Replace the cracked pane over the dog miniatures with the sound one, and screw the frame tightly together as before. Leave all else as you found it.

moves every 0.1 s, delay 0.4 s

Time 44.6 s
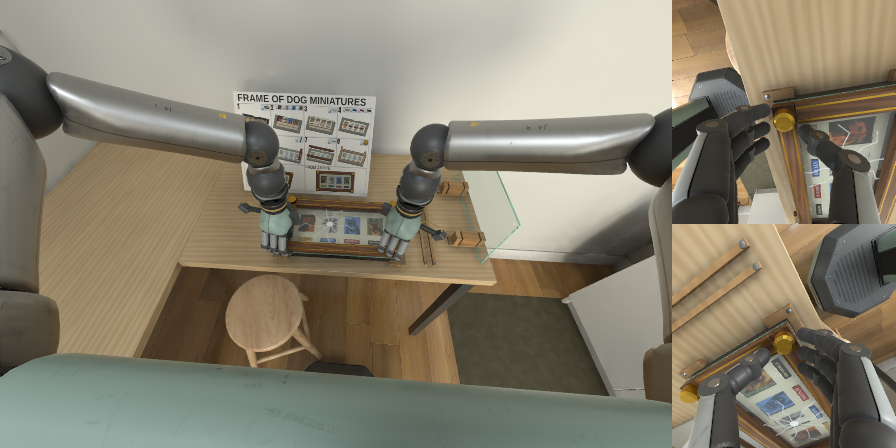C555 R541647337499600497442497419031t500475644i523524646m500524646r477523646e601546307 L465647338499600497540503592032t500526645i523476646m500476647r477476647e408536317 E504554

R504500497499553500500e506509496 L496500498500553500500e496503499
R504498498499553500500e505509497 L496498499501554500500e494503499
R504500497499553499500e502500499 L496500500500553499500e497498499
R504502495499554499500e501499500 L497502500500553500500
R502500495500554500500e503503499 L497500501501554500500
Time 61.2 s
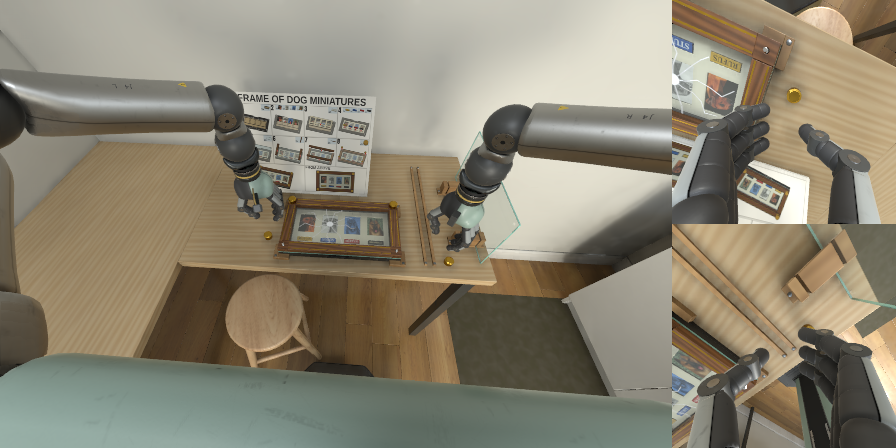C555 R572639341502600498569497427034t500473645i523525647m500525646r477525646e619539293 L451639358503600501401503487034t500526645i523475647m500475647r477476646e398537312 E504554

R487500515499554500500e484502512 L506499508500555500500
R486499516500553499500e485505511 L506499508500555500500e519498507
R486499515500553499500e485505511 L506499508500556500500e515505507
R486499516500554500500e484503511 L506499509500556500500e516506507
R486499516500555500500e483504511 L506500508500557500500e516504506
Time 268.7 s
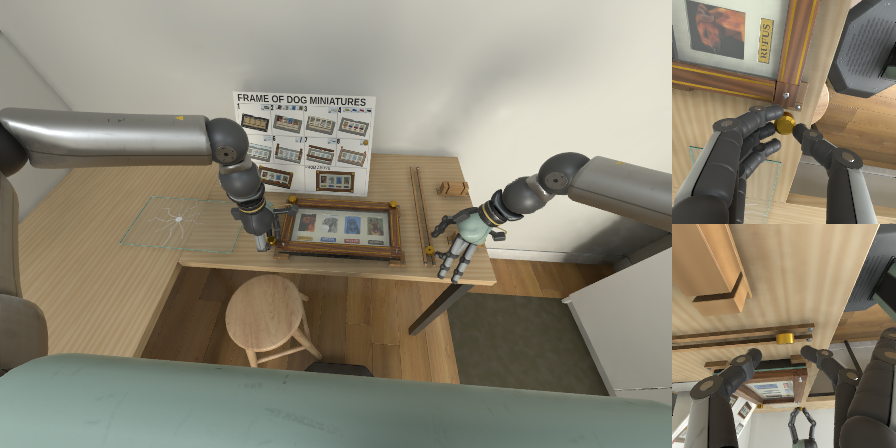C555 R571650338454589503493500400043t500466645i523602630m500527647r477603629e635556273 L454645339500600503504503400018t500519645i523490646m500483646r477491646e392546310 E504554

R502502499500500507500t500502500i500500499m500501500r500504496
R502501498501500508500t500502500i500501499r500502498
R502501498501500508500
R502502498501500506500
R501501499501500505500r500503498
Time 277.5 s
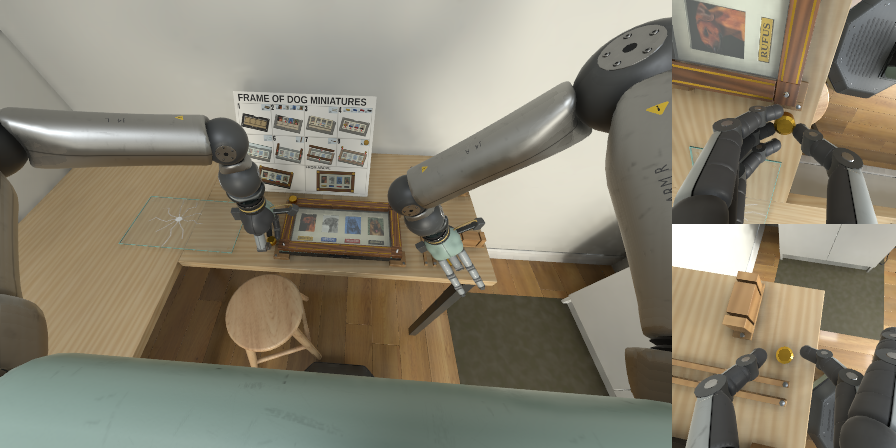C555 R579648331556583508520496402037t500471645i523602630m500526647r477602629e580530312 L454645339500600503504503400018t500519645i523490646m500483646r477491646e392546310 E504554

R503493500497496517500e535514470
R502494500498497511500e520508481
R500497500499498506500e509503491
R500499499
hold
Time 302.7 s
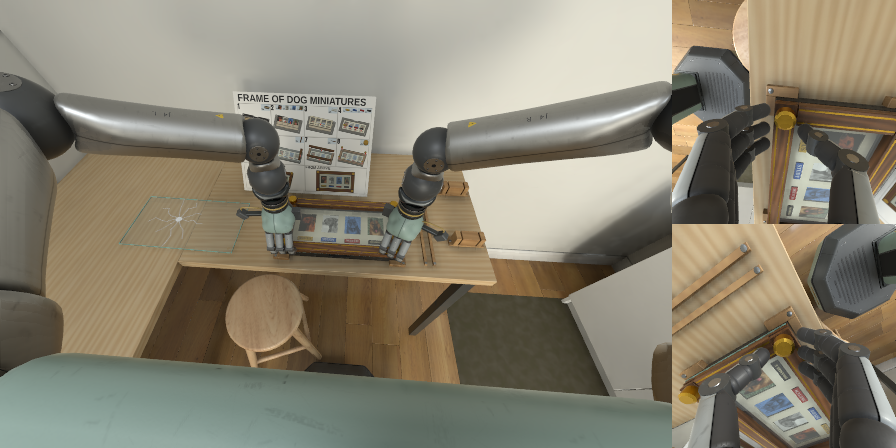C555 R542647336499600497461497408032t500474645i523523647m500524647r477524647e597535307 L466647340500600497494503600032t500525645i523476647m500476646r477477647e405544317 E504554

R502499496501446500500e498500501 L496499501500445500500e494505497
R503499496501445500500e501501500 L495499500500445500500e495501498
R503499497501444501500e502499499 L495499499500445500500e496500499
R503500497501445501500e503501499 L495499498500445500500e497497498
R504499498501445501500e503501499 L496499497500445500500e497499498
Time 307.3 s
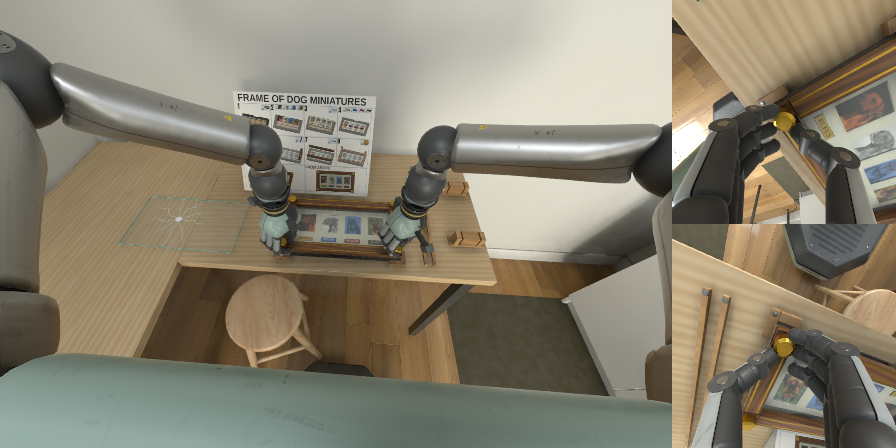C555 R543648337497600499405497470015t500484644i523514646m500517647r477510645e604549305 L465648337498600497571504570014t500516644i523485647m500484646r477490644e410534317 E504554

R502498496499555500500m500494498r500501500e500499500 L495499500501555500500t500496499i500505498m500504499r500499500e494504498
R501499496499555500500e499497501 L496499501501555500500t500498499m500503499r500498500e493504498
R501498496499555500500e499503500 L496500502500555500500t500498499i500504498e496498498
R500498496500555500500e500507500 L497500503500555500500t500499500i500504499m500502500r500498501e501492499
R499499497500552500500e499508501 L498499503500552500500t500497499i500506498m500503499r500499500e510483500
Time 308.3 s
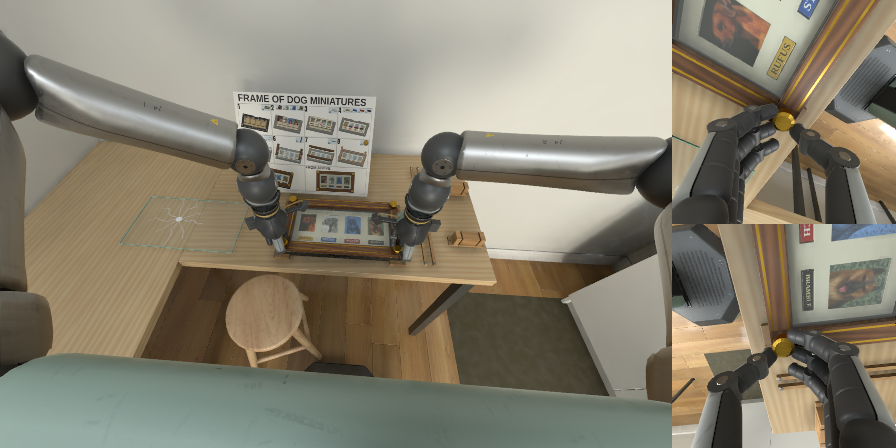C555 R545648335501600503514497599015t500483645i523513646m500516647r477511645e607552303 L461648338498600503532503405014t500516645i523484647m500484646r477488646e408530316 E504554

Rt500502499i500499500m500499500 Lt500499500i500501500m500501500
Rt500499500i500501500m500501500 L501499499500499500500t500500499i500499500m500499500r500499500
R499498501500498500500r500501500 L501499499500498500500t500501500
R499499501500496500500i500501500m500501500r500502500 L501499499500496500500i500499500m500499500r500498500
R499499500501490500500t500500499i500502500m500502500r500502500 L501499499500490500500t500501500m500499500r500498500
R500498500501482501500t500498499i500504500m500503500r500504500 L501498498500482500500t500503500i500497500m500497500r500496500
R500497502500466501500t500494500i500508501m500507500r500508501 L502497497500467500500t500508500i500494500m500493500r500491501
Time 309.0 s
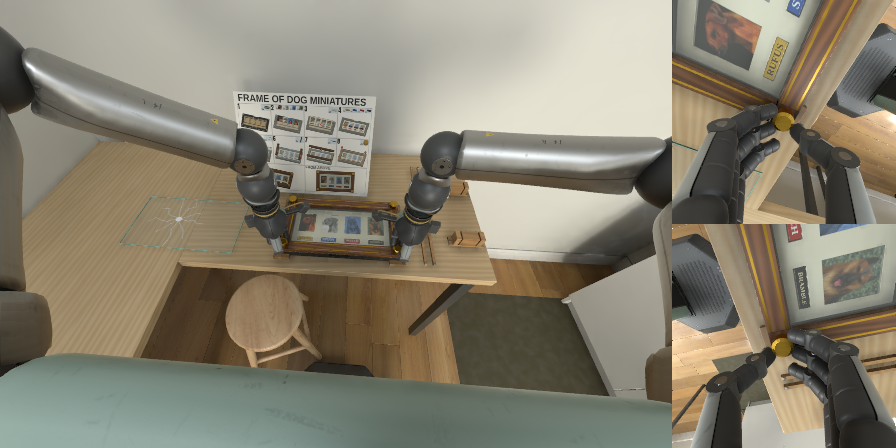C555 R545648335501600503518497598017t500481645i523513646m500516647r477511645e607553304 L461648338499600503528503404016t500516644i523483647m500483647r477489646e409528316 E504554

R500497503500452500500t500493500i500508501r500509502e498491501 L503498495500452500500t500510500i500494500r500490501e493518502
R498498503501446500500t500495500r500508501 L503499496500446500500t500507501m500497500
R498499501501445500500t500498500i500504500 L503499497500445500500t500503500r500495500
R498500501501445500500r500503500e495490503 L505499498500445500500
R498500501501445500500 L506499498500445501500
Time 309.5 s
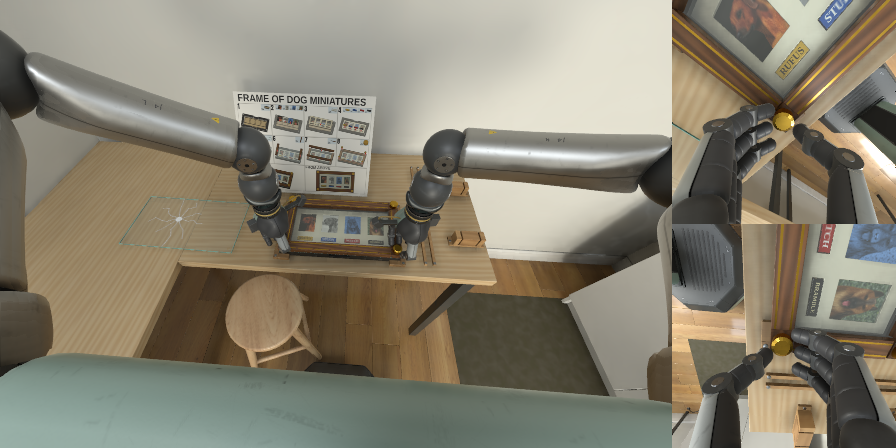C555 R545647336499600503478497598026t500477645i523519646m500521647r477517645e607552303 L461647338498600502563503423026t500521645i523479647m500478647r477483646e408530316 E504554

R496499501501445501500 L505499500500445501500
R496499500500445501500 L505500501500445500500
R496499499501445500500e490489505 L504500502500445500500e500506501
R496499498501445500500e489487505 L503499502500446500500e502502501
R497499497501445500500e488488505 L502498503500445500500
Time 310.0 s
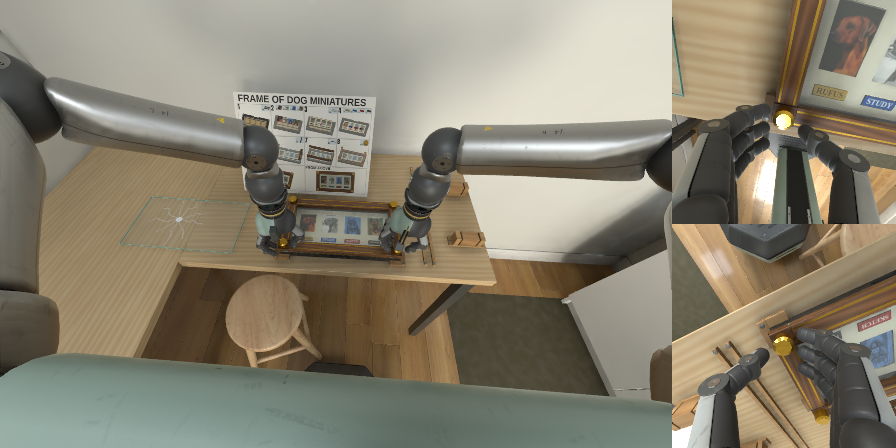C555 R544647337497600501405497530032t500474645i523524646m500524647r477524646e605546304 L464647337497600499599504517032t500526645i523477647m500476647r477476646e406538317 E504554

R497499496501445501500 L502499504500444500500
R497499496501445501500 L501500504500445500500
R498500496501445500500e488489504 L500500504500445500500e496509499
R499499496501446500500e487487504 L498499503500446500500
R499499495501445500500e488487503 L498499503500445500500
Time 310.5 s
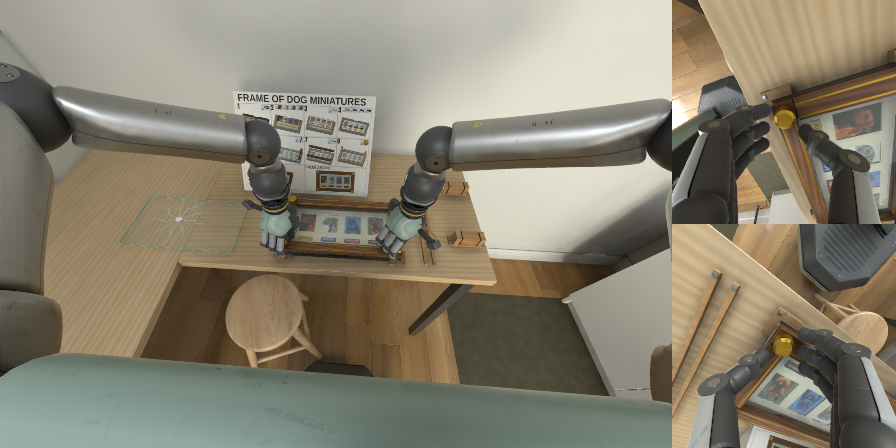C555 R542647337498600498427497432032t500474645i523524646m500524647r477524646e601540306 L466647339499600497535503594032t500526645i523477647m500476647r477476646e406542317 E504554

R500499495501445501500e489488502 L497499503500445500500
R501499495500445501500e495495501 L496499502499445500500
R502499496501445501500e497500501 L496499501500445500500
R503500496501446501500e498498500 L496500500500446500500e495504498
R503499496501444500500e501500500 L495499499500445500500e495503497
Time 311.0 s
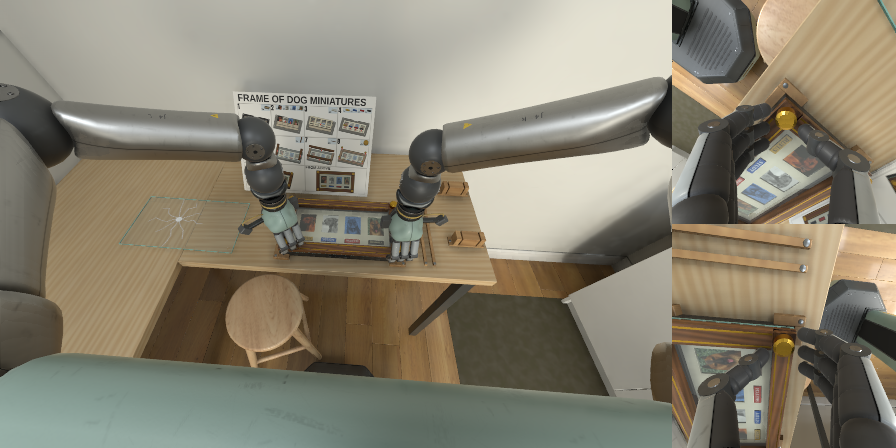C555 R541647335501600497532497405032t500474645i523524646m500524647r477524646e594532308 L465647341502600498429503570032t500526645i523477647m500476647r477476646e402548315 E504554

R503499497501445500500e502502500 L495498498500445500500e497497498
R504499498501445501500e504503499 L495499497500445500500e498497498
R504500499501445501500e505502498 L496499497500444500500e498502499
R504500500501445501500e505504498 L498500495499445500500e500501501
R504500501501445500500e503500499 L498501495500446500500e502497501
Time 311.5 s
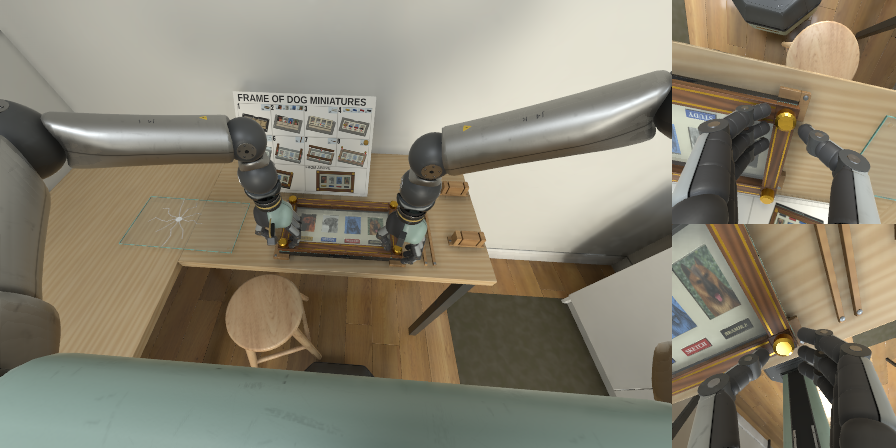C555 R543647334503600499596497471032t500474645i523524646m500524647r477524646e594531308 L463647342503600501401503484032t500526645i523477647m500476647r477476646e398550314 E504554

R503501501501445500500e498494500 L499501495500445500500e502501501
R502501501501449501500 L500501494500448500500e501507502
R501500500501468501500 L499500496500468500500e500505501
L500499498500489500500
hold
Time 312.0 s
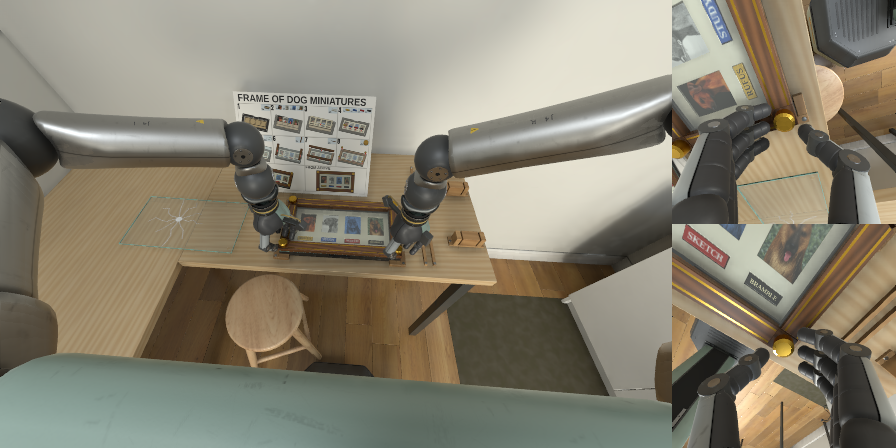C555 R545647334502600502573497568032t500474645i523524646m500524647r477524646e597532307 L461648340501600503465503406032t500526645i523476647m500476647r477476646e397549313 E504554

R500499499500500500500
hold
Rt500502500i500499500m500498500r500499500 Lt500499500i500503499m500503499r500501500
R500500499500501500500t500505500i500495500m500494500r500496500 Lt500495500i500506499m500506499r500505500
Rt500505500 L500500499500501500500t500492500m500506500r500508500
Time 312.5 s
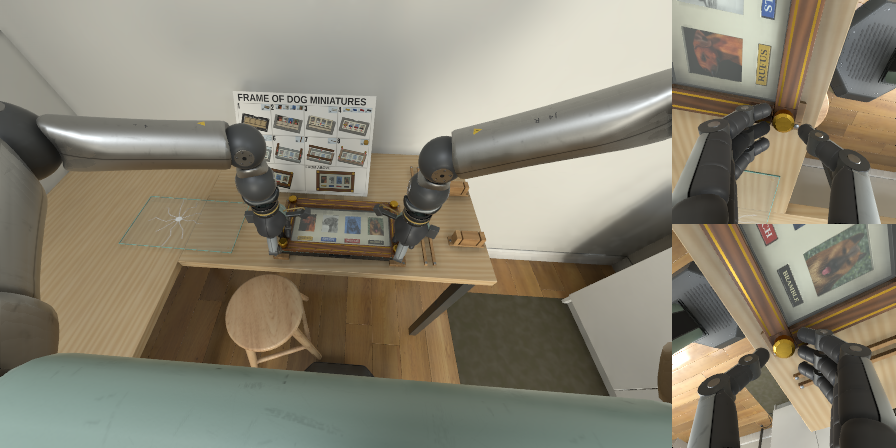C555 R545647335501600503542497591032t500474645i523524646m500524647r477524646e596529306 L461648339500600503504503400032t500526645i523477647m500476647r477476646e397550313 E504554

R500499499500501500500t500505500i500495500m500494500r500496500 Lt500496500i500505500m500505500r500504500
R500499499500501500500t500505500i500495500m500495499r500496500 L500499499500501500500t500496500i500504500m500505500r500505500
R500499499500502500500t500505500i500495500m500499499r500496500 L500499499500502500500t500499500i500499500m500501500r500500501
R500499499500503500500t500504500r500496500 L500499499500504500500t500497499i500500499m500502499r500501500
R500499498500509500500t500502499i500500499m500497499r500501500 L500499500500509500500t500493497i500502499m500504498r500503498
R500499498500518500500t500504498i500499499m500494499r500500499 L500499501500517500500t500491497i500504499m500505498r500504498
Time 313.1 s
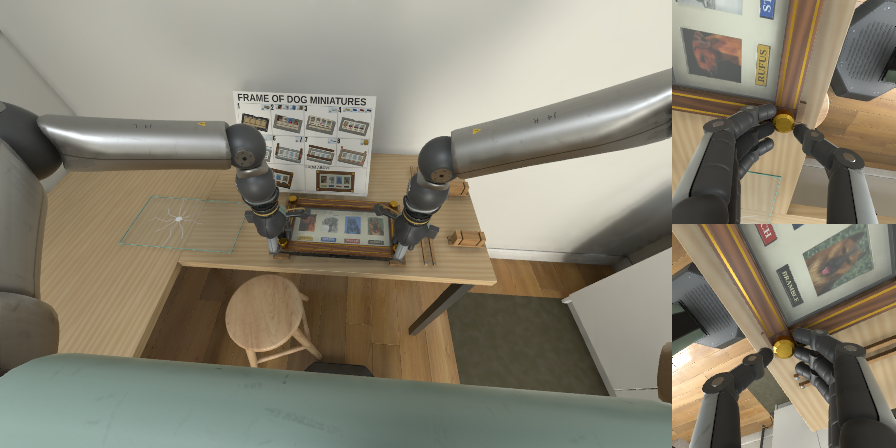C555 R545647335501600503543497590022t500479645i523519646m500519647r477520646e596529306 L461648339500600503503503400021t500520645i523483646m500482647r477482646e397550313 E504554

R499499498500533500500 L501499502500533500500t500496499i500501500m500503499r500501499
R497499498499548499500t500504499r500499500 L502499503501548500500i500501500e501494501
R497499498499554499500t500505498i500499500r500499500 L503499504501554500500t500497499m500504499r500501500
R497499499500555500500t500506498i500498500m500494498r500498500 L504499503500555500500t500495499i500502500e505492503
R497499500500555500500t500507498 L505499502500555500500t500494498m500505499r500502500e508490504
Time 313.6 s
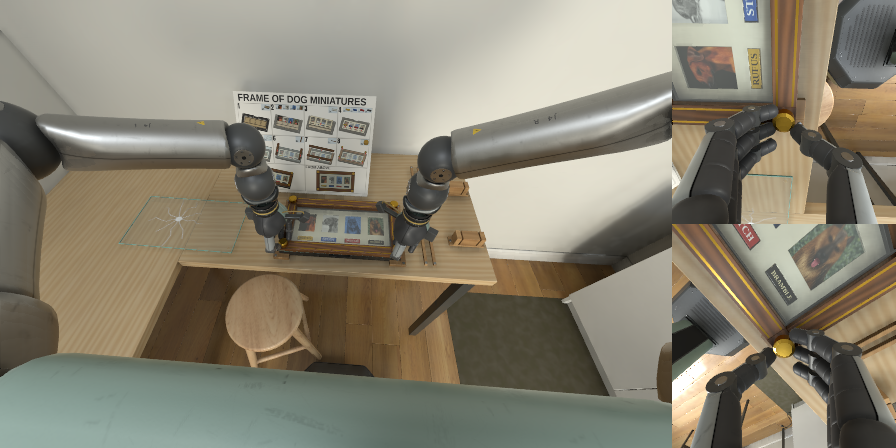C555 R545647334502600502561497579018t500482645i523515646m500518647r477517646e597530306 L460648340500600503481503402016t500516643i523484646m500483646r477485645e397550313 E504554

R497499501499556499500t500508497i500497499m500493497r500498499 L506499501500556500500t500493497i500503499e507492504
R497499502499555499500t500509497m500492498r500498500 L506499500500555500500t500492497i500503499r500502500e508492504
R498499502500555500500t500510496i500497499r500497499 L506499499500555500500m500505498e511490505
R499499502500555500500m500491497 L506499498500555500500t500491497i500504499m500506498r500503499e511491505
R500499503499555499500i500496499m500490497 L506499497500555500500m500507498e512491505
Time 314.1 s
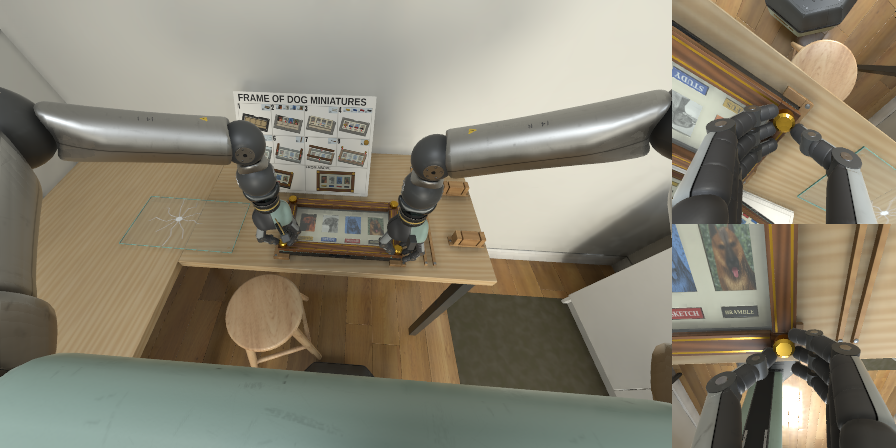C555 R543648333503600500599497489016t500483644i523514646m500517647r477515645e598537307 L462648342503600501406503465016t500517644i523485646m500483646r477486645e399546314 E504554

R501499503499555499500 L506499495500555500500e510490504
R501499503500555499500 L505499494500555500500t500491497e511491504
R502499503500555500500 L504499494500555500500i500504499e512491504
R503499503499555500500 L503499493500555500500e510488503
R503499502499555500500e503503499 L501499493500555500500e512490503
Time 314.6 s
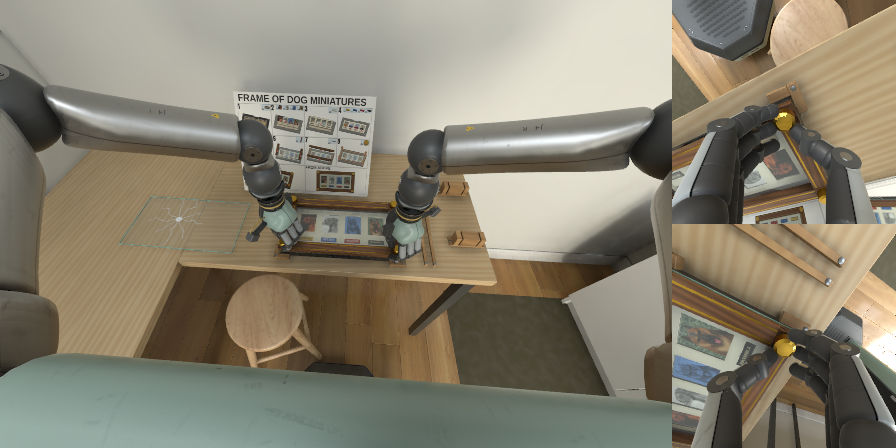C555 R541648335501600497540497408016t500484644i523514646m500517647r477512645e600543307 L465648341502600498423503564014t500516644i523485646m500484646r477489644e404541316 E504554

R503499501499555499500e502498499 L500499493500555500500e510490502
R504499501499554499500 L499500493500554500500e503497501
R504499500500555500500 L498499494500555500500i500506498e502500501
R504499500500555500500 L497499494500555500500e498502500
R504498499499556500500e504506498 L497499495501555500500e497501499
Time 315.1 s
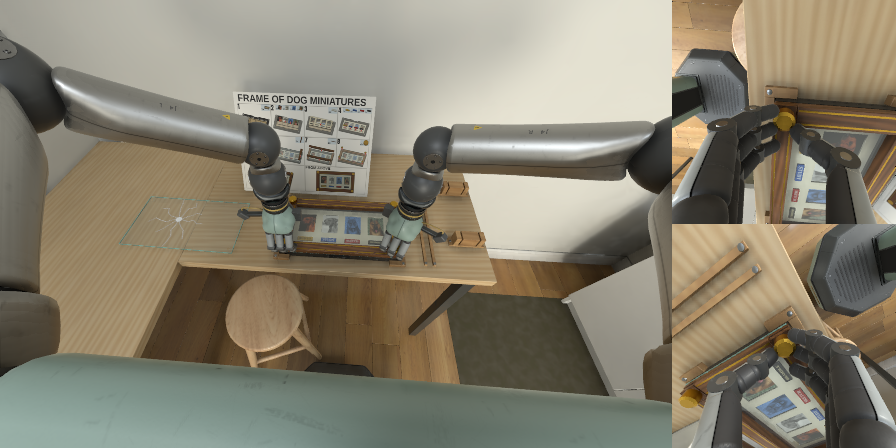C555 R542648337498600498441497420016t500484644i523514646m500518647r477512644e602548306 L466648339499600496517504598013t500516644i523485646m500485646r477490644e409535317 E504554

R503499499499555499500e501498499 L496499496501555500500e498499499
R503499498499555499500 L495499498500555500500e496502499
R503498497499555500500e503502498 L495500500500555500500t500496499i500506498m500503499r500499501
R502499497500555500500t500505499i500497499m500492497r500501501e501497499 L496499501500555500500e493502498
R501499497500554500500t500506498i500496499m500491497 L496499502500555500500t500495498m500504499e493504498
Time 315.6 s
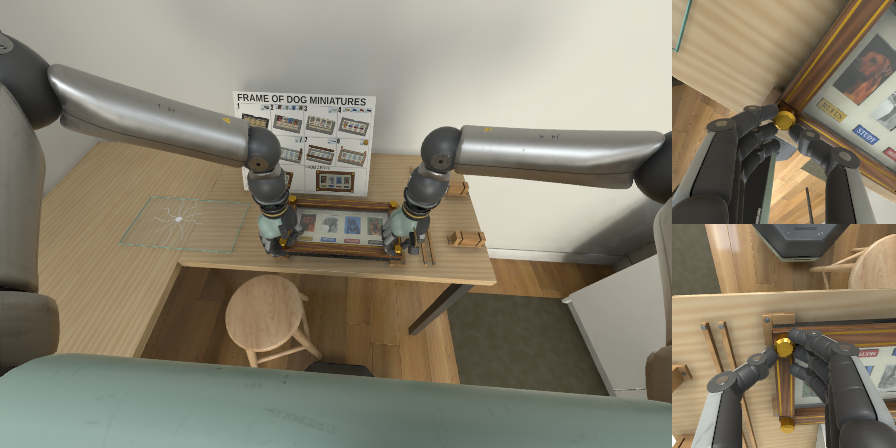C555 R544648337497600500401497512015t500484644i523514646m500517647r477512644e606551304 L464648337497600499594503535011t500514644i523484646m500485646r477490644e410534317 E504554

R500498497499555500500t500505499i500497499m500492498 L496500502500555499500t500494498i500507498r500501500e497498498
R500499496499556500500t500508498m500493498 L498499503500555499500i500508497m500505498e500490498
R500499496500552500500t500510497r500499500 L499499504500551500500e508481499
R499499498500531500500t500510496i500497499 L500499502501532500500t500495498m500505499e511483500
R499499500500511500500t500509497i500498499 Lt500496498i500507498m500504499r500499500
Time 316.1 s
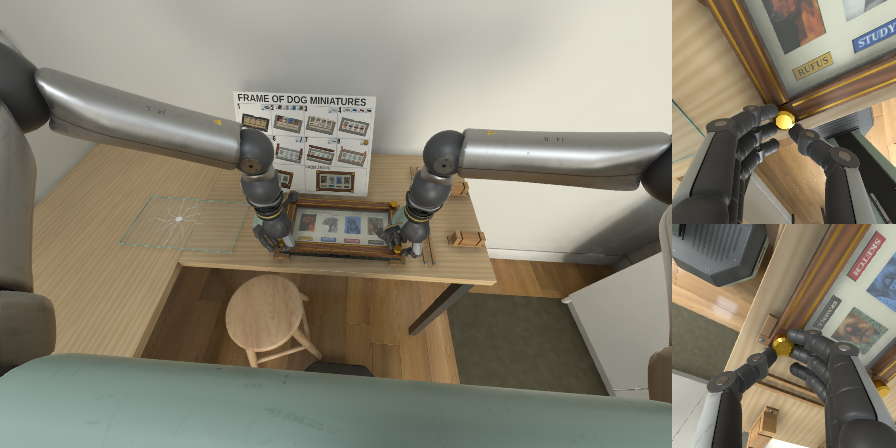C555 R545648336499600503460497591015t500483645i523513646m500516647r477513645e607551304 L461648337497600502577503436012t500514644i523484646m500485646r477489645e407534316 E504554

Rt500507497m500495498 Li500506498
Ri500499499r500501500 Lt500496499
Rt500505498m500496499 Lt500497499i500505498m500503499
Rt500502500i500499500m500499500 Lt500499500i500502500m500501500
R499499500500498501500t500501500i500500501m500501500 Lt500500499i500499500m500499500
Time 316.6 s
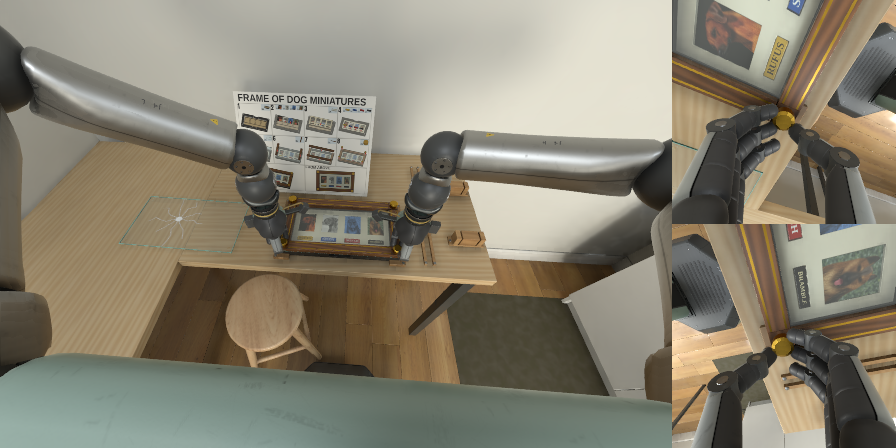C555 R546648335501600503519497598015t500482645i523512646m500515647r477512645e607554303 L460648339499600504528504404012t500515644i523484646m500485647r477489645e409528316 E504554

Rt500500499i500501500 L502499499500498500500t500501500
R499499500500496500500t500500499i500501500m500501500r500501500 L502499499500496500500i500499500m500499500r500499500
R499498501501490500500t500499500i500502500m500501500 L503499499500490499500t500501500i500499500m500499500r500498500
R499498501501482500500t500498500i500504500m500503500r500503500 L503498499500482499500t500503500i500497500m500497500r500496500
R500498501500467500500t500494500i500508501m500507500r500507501e498492502 L504498499500466500500t500508500i500494500m500494499r500491501
R500497502500452500500t500493500i500508501m500507500r500508501 L506498500500451500500t500510500i500494500m500493499r500490501e497519504
R499498502501446500500t500495500r500507501 L505499501499446500500i500496500m500496500
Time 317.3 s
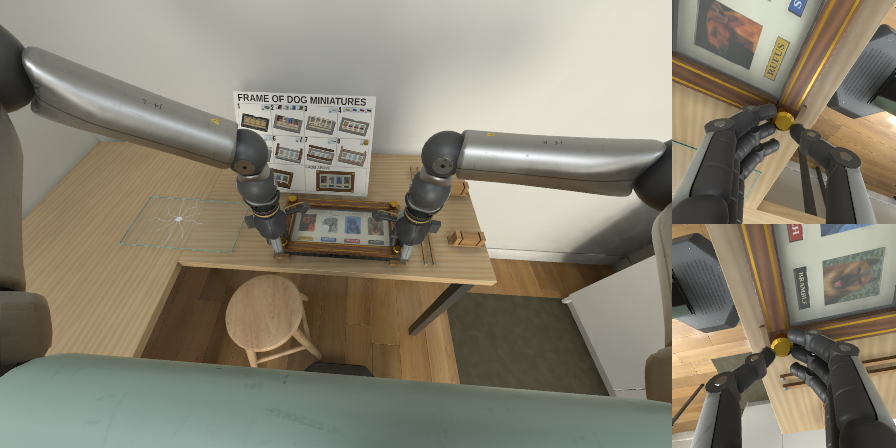C555 R545648335501600502516497599018t500480645i523513646m500516647r477513645e607553303 L460648338498600503530504405016t500516644i523482647m500483647r477489645e409528316 E504554

R498500502501445500500t500499499i500504500 L503499502499445500500t500504501
R497499502501445501500e497491502 L502499503500446500500r500498500
R498499501501445501500t500501500 L500499503500445500500
R497499500501445500500r500501500 L498499503500445500500t500499500
R496499500501445500500e490490505 L496500503500445501500
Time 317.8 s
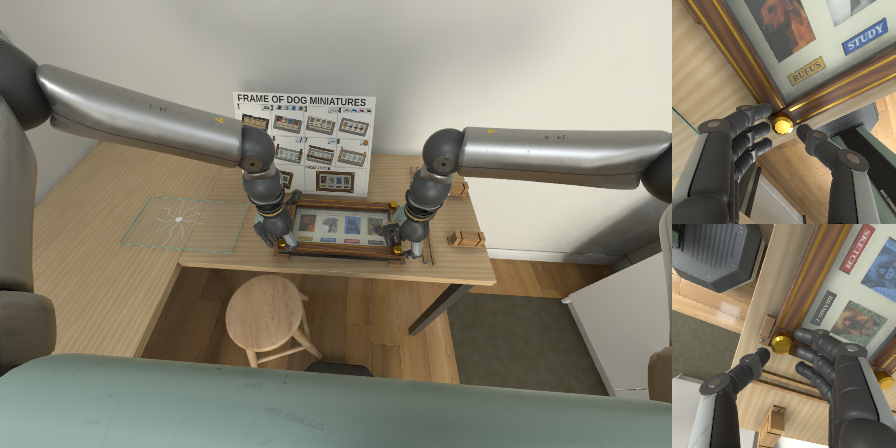C555 R545647336499600503449497586032t500474645i523522647m500523647r477521646e607550304 L463648339497600501584503446032t500525644i523477647m500476646r477478646e407534317 E504554

R496499499500445500500e489488505 L496499501500445501500e497507500
R496499498501445500500e490489505 L496499498500445500500e496503498
R497499497501445501500e490490505 L497499497500445500500e495505497
R497499496501445501500 L498499496500445500500
R498499497501445500500 L500499496500445500500
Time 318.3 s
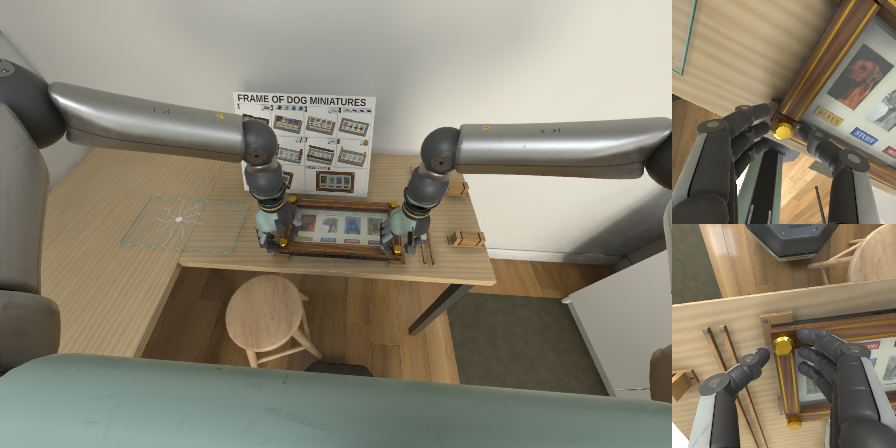C555 R543647337497600500400497499032t500474645i523524647m500524647r477523647e604545305 L462647341497600498589503546033t500526645i523476647m500475647r477477646e405541317 E504554

R498500496501445500500e486489505 L500500495500445500500
R498500495501445500500e487487504 L500499495500445500500
R499499495501445501500e488488503 L501499495500445500500
R501499495501445501500e490488502 L502499495499445500500
R502499495501445501500e492491501 L503499496500445500500
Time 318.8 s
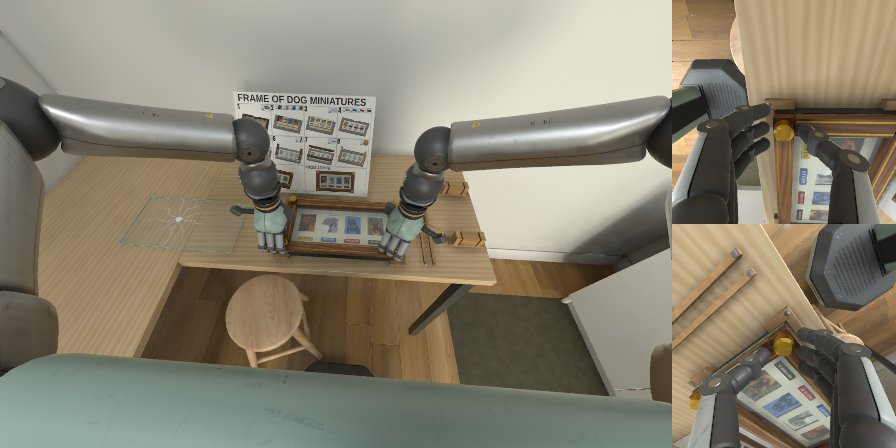C555 R542647337498600497451497413032t500474645i523524647m500524647r477524647e599539307 L461647340500600497504503600033t500526645i523476647m500475647r477477646e401545315 E504554

R502499496501445501500e496500501 L504500497500445500500e499507500
R502499496501445500500e499502501 L504499498499445500500e502501500
R503499497501446500500e502502500 L504499499500445500500e503501502
R504500497501445501500e500503500 L504499499500445500500e505497503
R504500498501444501500e503502499 L504499499500445500500e506497502
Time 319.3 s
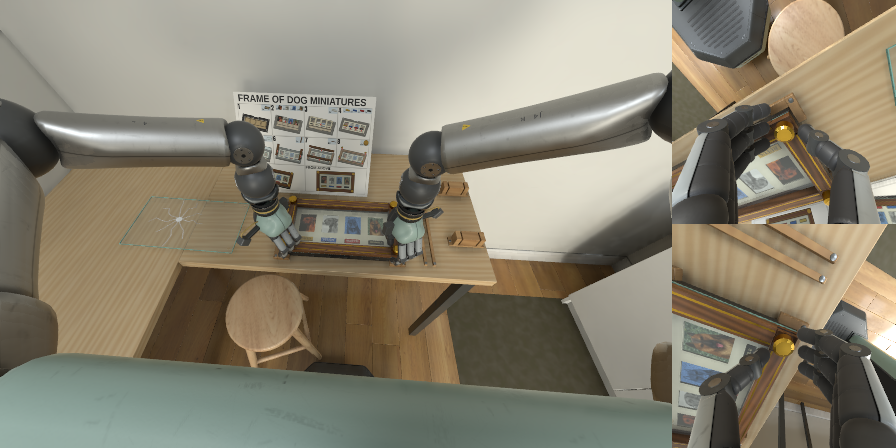C555 R542647335501600498551497414032t500474645i523524647m500524647r477524647e594532308 L462647338503600499416503554033t500526645i523476647m500475647r477477646e397550313 E504554

R504499499501445501500e503499498 L504499500500444500500e505502503
R504500500501445501500e505503498 L503500501500445500500e507500504
R504500501501445500500e504502499 L502500502500445500500e508497504
R503501501501445500500e499497500 L502501503500444500500
R502501501501449501500 L502502502500449500500
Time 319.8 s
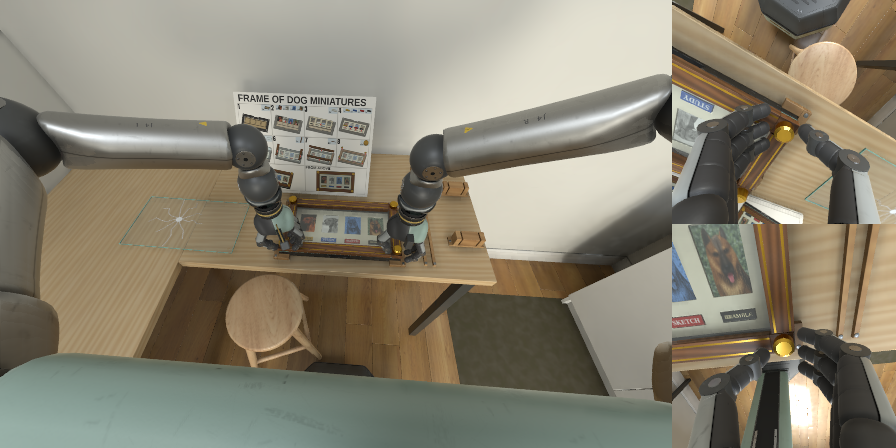C555 R543647334503600500600497502032t500474645i523524647m500524647r477524647e596532307 L464647338503600502411503454033t500526645i523476647m500475647r477477646e398549314 E504554

R501500500501468501500 L501500501500469500500
R501499499500489500500 L500499499500489499500
hold
L500499499500500500500
Rt500502500i500498500m500497500r500498500 Lt500498500i500502500m500502500r500501501
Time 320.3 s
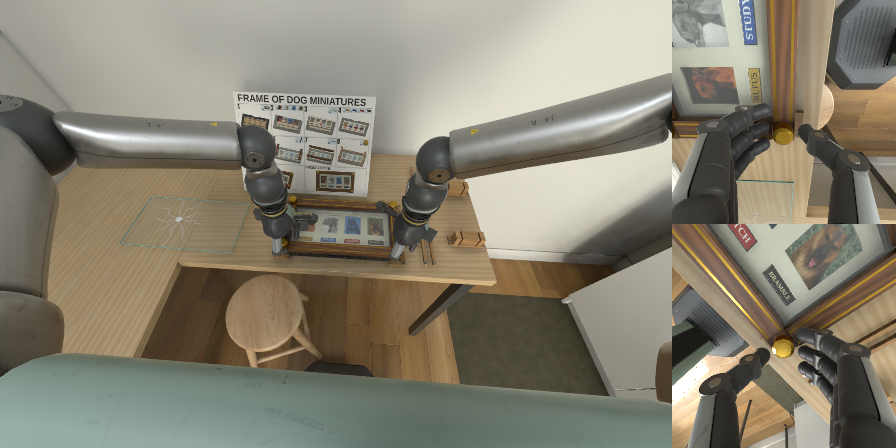C555 R545648335501600502551497586032t500474645i523524647m500524647r477524647e597531306 L465648339500600503494503400033t500526645i523476647m500475647r477477646e401551315 E504554

Rt500506500i500495500m500494500r500495500 Lt500495500i500505500m500506500r500504501
R500500499500501500500 L500499499500501500500t500495500i500505500
Rt500506500i500495500m500494500r500495500 L500499499500502500500t500495500i500505500m500506500r500506500
R500499499500501500500t500506500i500495500m500495500r500495500 Lt500495500i500505500m500506500r500506500
R500499499500502500500t500502499i500499500m500498499r500499500 L500500499500502500500t500495500i500505500
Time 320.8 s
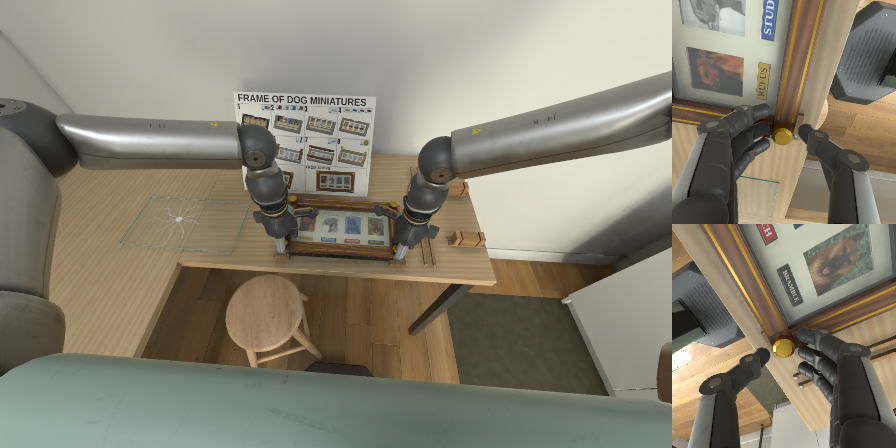C555 R545648335501600502542497591031t500475645i523524647m500524647r477523647e597530306 L465648339500600503504503400032t500526645i523476647m500476647r477477646e401551315 E504554

R500500499500504500500t500506497i500498499m500496498r500498499 L500500498500503500500t500497499i500501499m500502499r500502499
R499500498500509500500t500511495i500496498m500493497r500496498 L500499498500509500500t500494497i500502499m500504498r500503498e500496501
R499499498500517500500t500507497i500498499m500495498r500498499 L499499497500518500500t500492497i500502499m500505498r500503498
R498499498500533500500t500505499m500495499 L499499496501533500500t500493497m500506498
R498499498500549499500t500505498m500494498 L498499496501548500500t500493498i500504499m500507498r500504499e499492499
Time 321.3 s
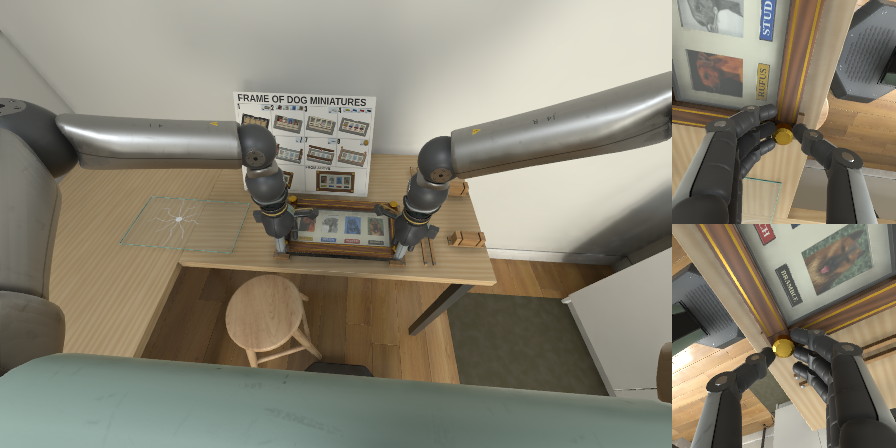C555 R545648335501600502544497590019t500481645i523517647m500518647r477517647e597530306 L465648339500600503501503400018t500519645i523484647m500483647r477484647e401551315 E504554

R497499499499555499500t500507498i500499500r500499500 L497499497500554500500t500492498m500508498r500505499
R496499500499555500500t500509497i500498500m500493498r500498500 L497499497500555500500t500491497i500503499r500506499
R497499500500556500500t500510496i500497499r500497499 L497499498500556500500t500489496i500503499m500508497r500506498
R497499501500556499500t500511496i500496499m500491497 L496499499501556500500e500491499
R498499502499556499500t500511495r500498499e499510501 L497499500501555500500m500509497r500506498e502489500
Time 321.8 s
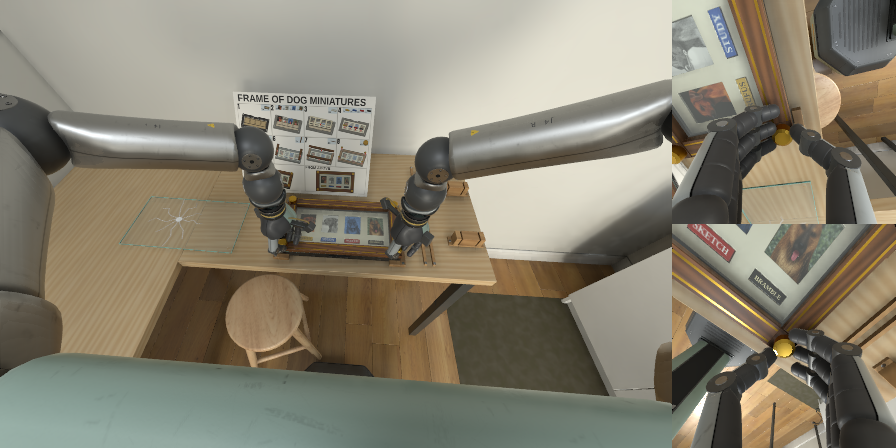C555 R544649334503600501582497558016t500483644i523515645m500517647r477514645e597534307 L465649338502600503453503412015t500516644i523487646m500484647r477485646e400549315 E504554

R499498503499556499500t500512496i500495499m500490497r500498500 L497499501500555500500t500490496m500508498
R499499504499556499500r500498500 L498499502500556500500t500491497
R500499504500555499500i500495498 L499499502501556500500t500492497i500500501m500507498r500505499e508490503
R502499503500556499500 L500499503501557500500i500499501
R502499503499555500500t500505498i500497499m500492498r500502501 L500499503500555500500t500493498m500506498r500504499
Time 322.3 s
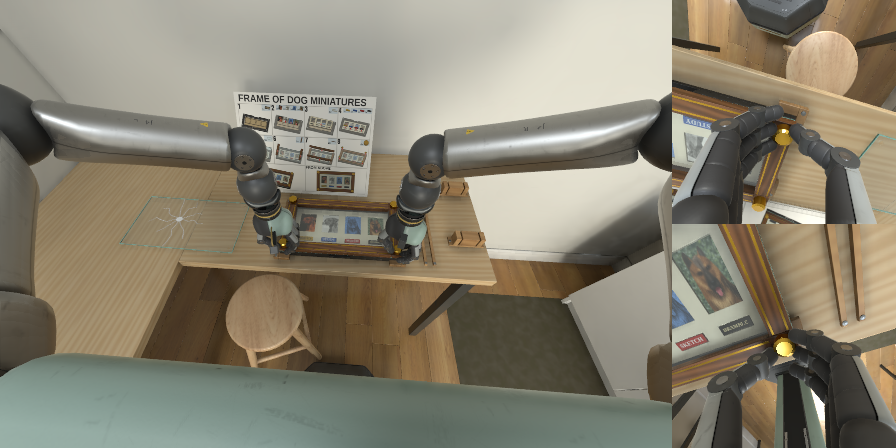C555 R542648334502600498591497458015t500484644i523514645m500517647r477512644e599540308 L463648337503600500400503497013t500515644i523490644m500484646r477486646e399544314 E504554

R503499503499556500500e506510498 L501499503500556500500t500494498i500498500m500505498r500503499e512489504
R504499502499556499500e505506498 L503499503500556500500t500495498
R504499502499556499500t500505498m500492497e502499499 L503499503500556500500t500496499i500498501m500504499r500502500
R504499501499555500500e503500498 L504499502500555499500e509498504
R504499500500555500500e506506497 L505499501500556499500t500494498m500505498r500502499e508501504
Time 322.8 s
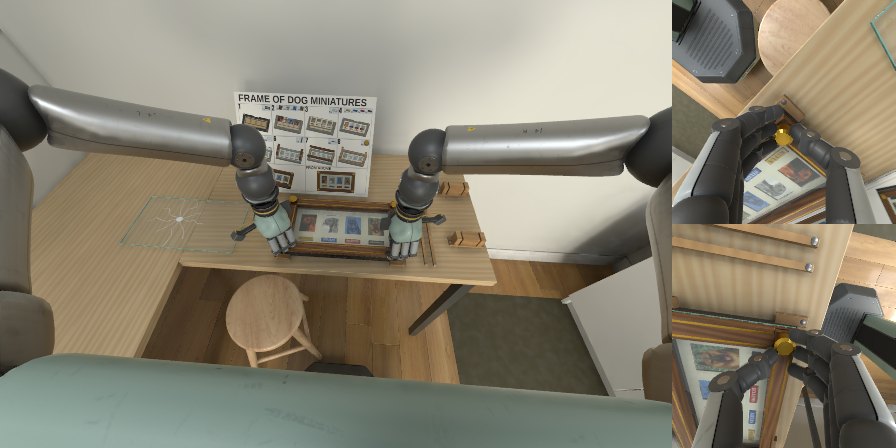C555 R541648336500600497507497400015t500485644i523514646m500517647r477510645e601547307 L461648338502600497448503586014t500516644i523490645m500485647r477486647e402539315 E504554

R505499500499556500500e508510496 L505499501501557500500t500495498m500505498
R505499499499556500500e506511497 L506499500501556500500t500496499m500504499r500501500e509502504
R505499498499556499500e503502499 L506499498500556500500t500497499i500499500
R504499497499556499500e502498499 L505500498500556500500m500506499r500501500e507500503
R504499496499555500500t500506498i500495498e503503498 L505500497500555500500m500505499e506503503
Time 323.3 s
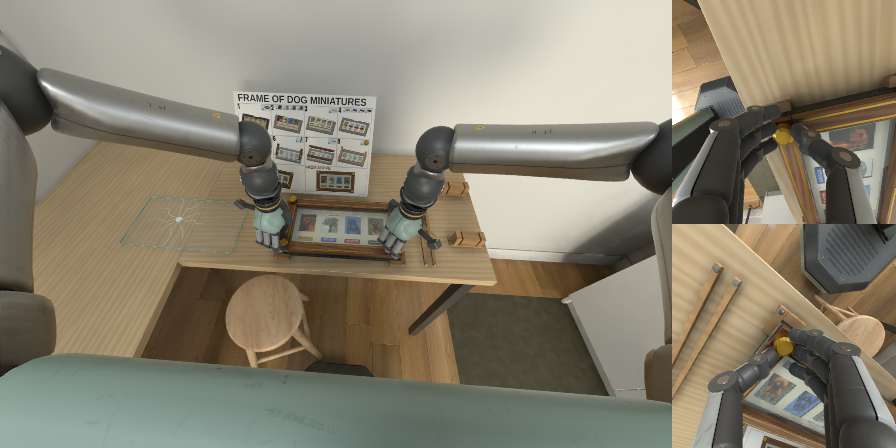C555 R542648337497600499417497444014t500484644i523514646m500517647r477512645e604549305 L461648340499600497549504587015t500517645i523487646m500484647r477487647e407535316 E504554

R503499495499555500500m500496499e503501499 L504500497500555500500t500497499m500505498r500500499
R502500494499555500500e500498500 L504499497500556500500t500498499r500499500e501502501
R500499494499555500500t500504499m500499500e499502500 L504499496500556500500e501502501
R499499494499552500500t500503499i500495498m500501500r500501500e500507500 L503499496500552499500m500507498r500501500
R497499495500532500500t500502499m500499500e498505502 L501499498500532499500t500496498i500501499m500509497r500503499
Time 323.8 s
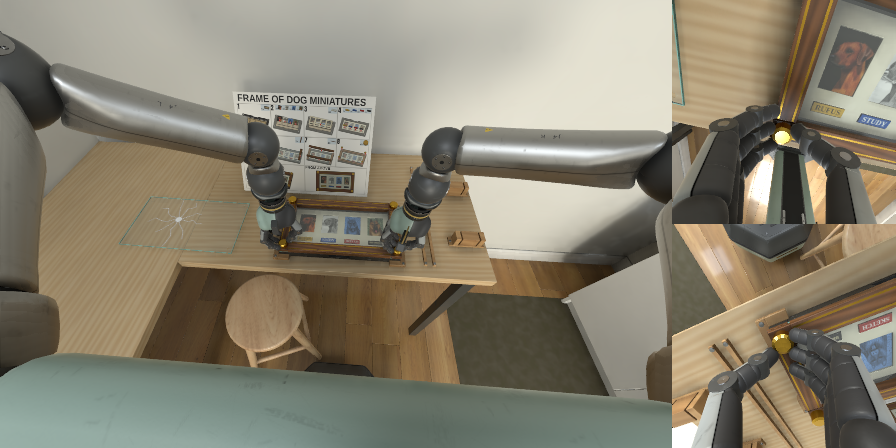C555 R544648337498600502411497546011t500485644i523515646m500513646r477512645e607551303 L463648341497600500600503500017t500517645i523487646m500482648r477487647e410534317 E504554

R496499498500511500500t500501499i500498499m500500501r500502500 L500499498t500494498i500502499m500509497r500504498
Ri500497498m500499500 L500499499500502500500
R496499499500500501500t500503499r500501500 Lm500509497
Rt500507498i500495499m500498499r500499500 Lr500503499
R497499499501501500500t500511496i500493498m500496498r500496499 L500499499501501500500t500493498i500501500r500504499
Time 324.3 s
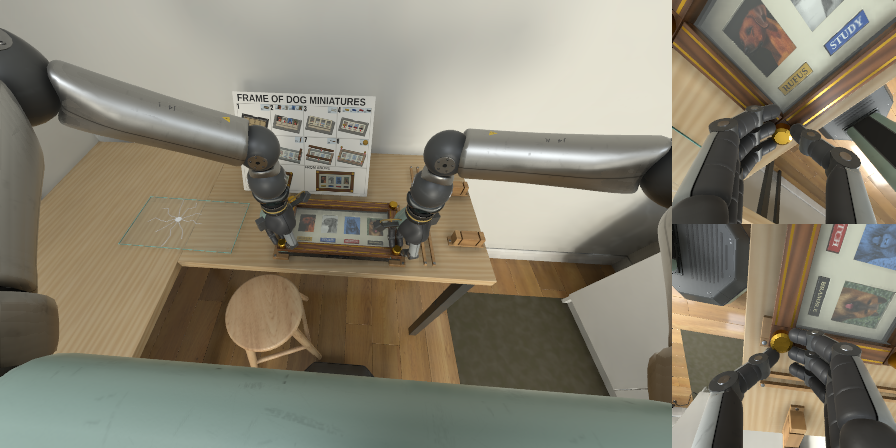C555 R546648336500600503481497598009t500486644i523515646m500513646r477512645e607552303 L464648340498600502561503421016t500516644i523487646m500483647r477485647e410533317 E504554

R497499499500509500500 L500499498501509500500m500510497
R496499499500516500500 L500499498500517500500
R496499499500512501500t500507497m500498499r500500499 L500499498500513500500t500494498m500509497
Rt500506498i500495498m500499500r500501500 Lt500496498i500499500m500507497r500503499
Rt500505498 Lt500498499m500506498r500502499
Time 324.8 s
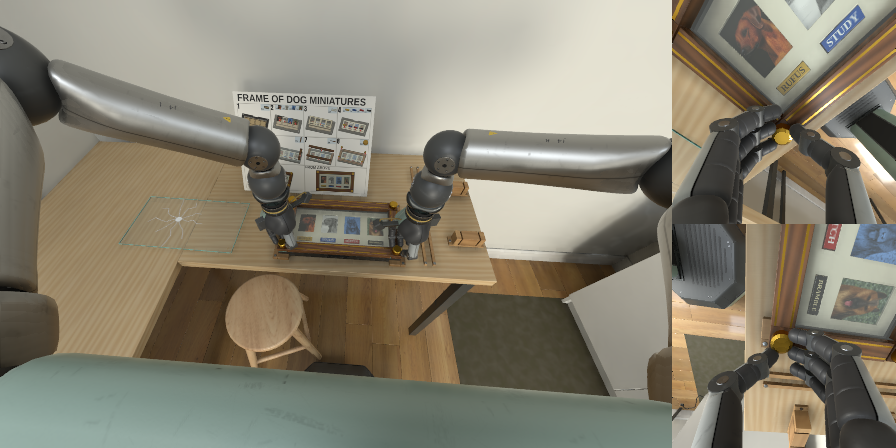C555 R546648336500600503484497599009t500485644i523514645m500512646r477512645e607552303 L465648340498600503559503420015t500515644i523488645m500483647r477486646e410533317 E504554

Rr500502501 Lt500499499i500498500m500505498
R496499500501500500500m500499500 L499499499499502500500m500507498
Rm500500499 L500499498499510500500t500496499i500500501r500504499
Rm500501500 L500499497500516500500t500493498i500502500m500509497r500505498
Rm500499500 L500500497500512500500t500492497i500503499m500509497r500507498
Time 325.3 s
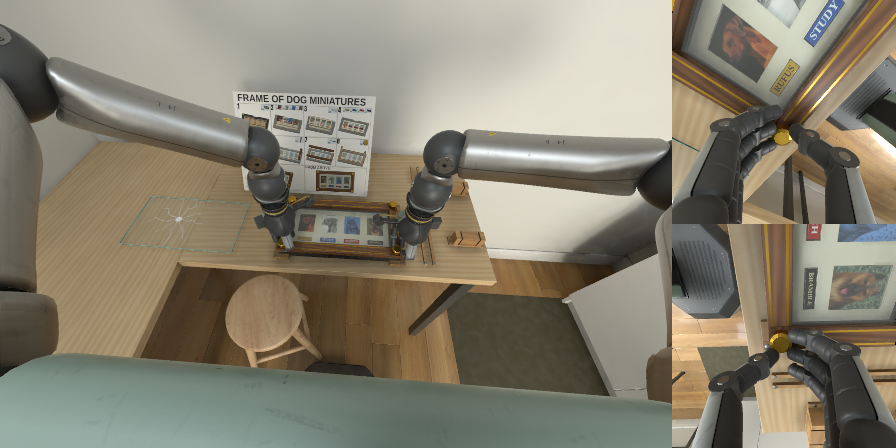C555 R546648335500600502500498600008t500485644i523514645m500511645r477511644e607553303 L465648340498600503545504411014t500515644i523488645m500483647r477485647e410532317 E504554

Rt500506498r500499500 L499500498t500494498m500508497r500506498
Rt500507498 Lt500496499i500500499m500506498r500504499
Lt500498499i500499500m500505498
Rt500505499i500496499 Lm500504499r500503500
Rt500501500i500499500 Lt500499500m500501500r500501500
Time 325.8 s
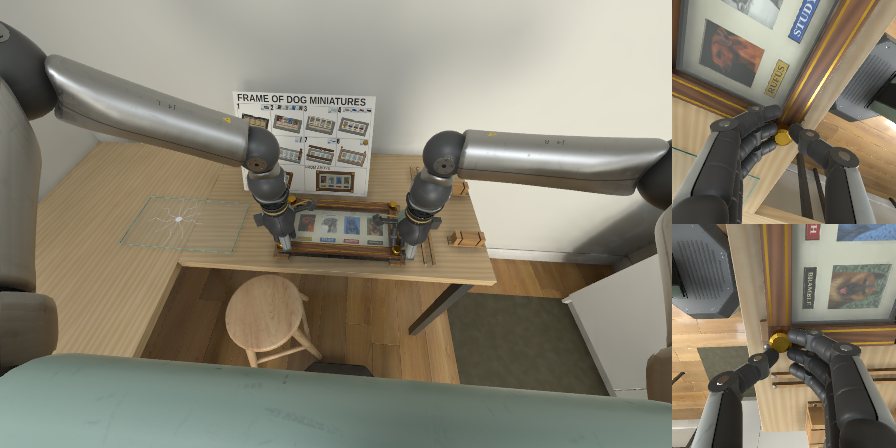C555 R546648335501600503500497600008t500485644i523514645m500511645r477512645e607553303 L465648340498600503530503405012t500514644i523489645m500484647r477485647e411531317 E504554

Rt500499500i500501500m500501500r500501500 Lt500499500i500501500m500499500r500500499
Lt500501500i500499500r500500499
Rt500499499i500501500m500502500r500502500 Lr500499500
Ri500501500m500502500r500502500 Lt500501500i500498500m500499500r500499500
R496498499t500497499i500503500m500504500r500504500 L499498499t500503500i500497500m500497500r500497500
R497490499t500493500i500508501m500509501r500508501e498488502 L499490499t500508500i500492501m500493500r500493500
R497480499t500488500i500512501m500513501r500512501e498478501 L499480499t500513500i500488501m500489499r500490499
R498471497500499500500t500486500i500514501m500514501r500514501e497473500 L500471498t500513500i500486501m500489499r500489499
R499467493499497500500t500488501i500512501m500513501r500513501e500466497 L499467494500498500500t500512500i500486501m500490500r500490500
